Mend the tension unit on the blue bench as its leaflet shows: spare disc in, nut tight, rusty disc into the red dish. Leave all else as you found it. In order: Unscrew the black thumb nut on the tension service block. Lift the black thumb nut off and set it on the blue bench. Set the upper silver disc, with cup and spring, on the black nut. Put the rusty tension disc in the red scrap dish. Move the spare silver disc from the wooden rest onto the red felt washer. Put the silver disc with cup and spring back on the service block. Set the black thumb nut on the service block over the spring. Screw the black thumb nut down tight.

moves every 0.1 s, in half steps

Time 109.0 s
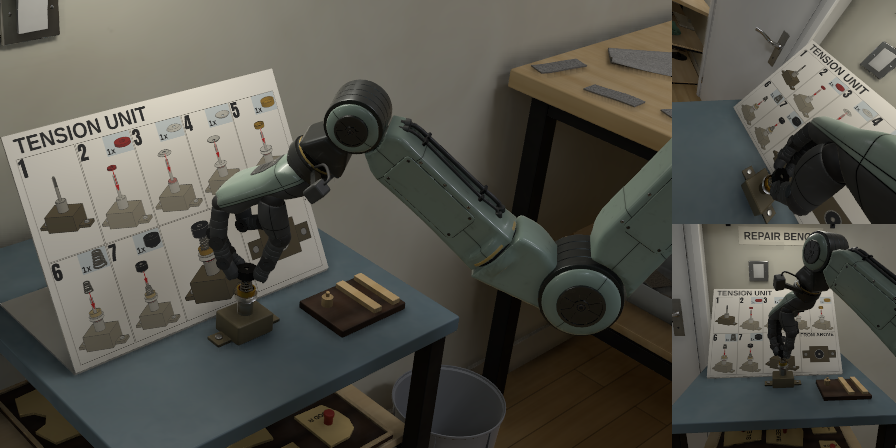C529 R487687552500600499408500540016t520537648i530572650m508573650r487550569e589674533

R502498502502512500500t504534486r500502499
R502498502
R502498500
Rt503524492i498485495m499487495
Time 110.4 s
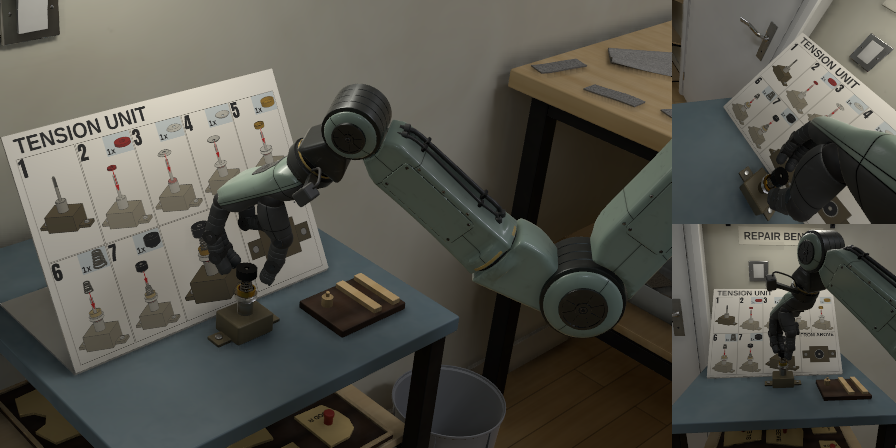C529 R487686552500600500410499545039t520527648i530586650m508585650r487550573e589674532

Rr500499506
hold
hold
R500500500500492500500
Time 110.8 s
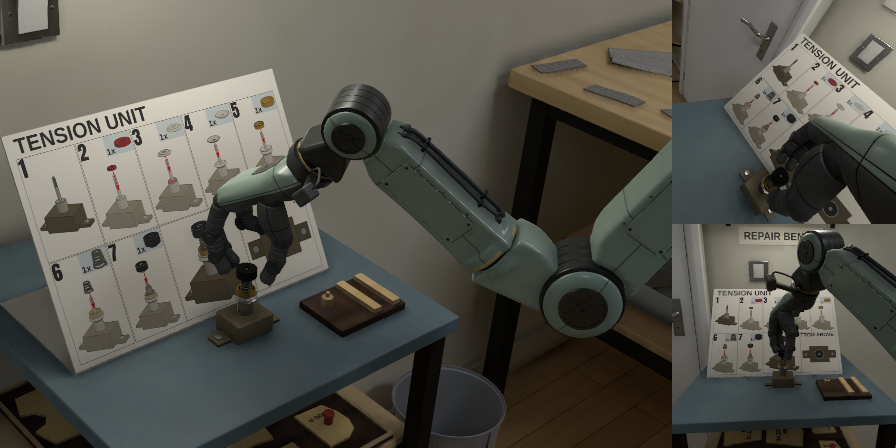C529 R487686552500600500410499545039t520527648i530585650m508585650r487549579e589674532

R500500500500464498500
R500500500500436498500
R502500502498424500500
R502500502498420502500
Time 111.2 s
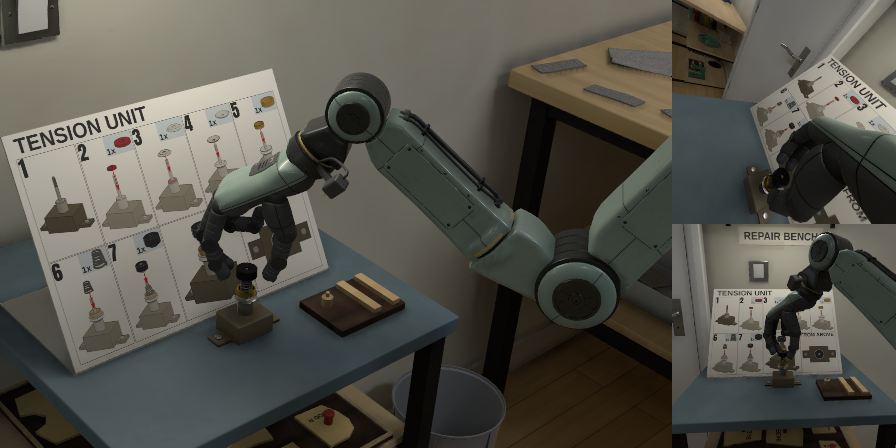C529 R487687552501600500400501505039t520527648i530585650m508585650r487549579e589673537

R500500502500420502500
R500500500500420500500
R502500500498424500500
R500498502498452500500
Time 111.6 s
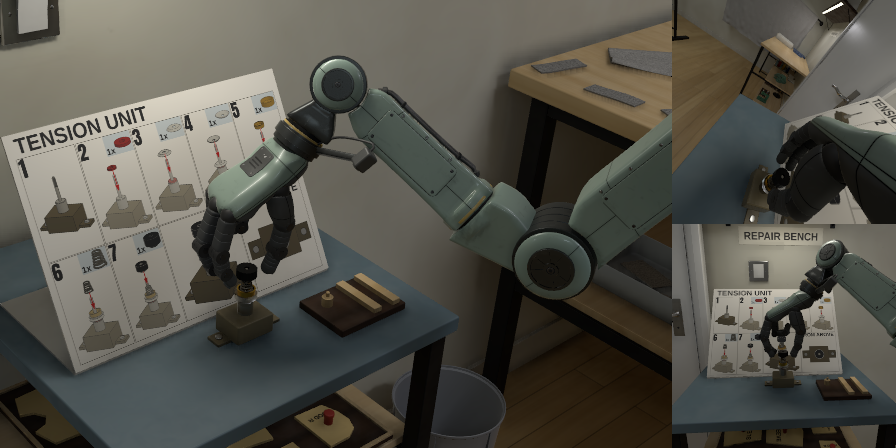C529 R487687552500600501415500447039t520527648i530585650m508585650r487549579e582668545

hold
hold
hold
hold
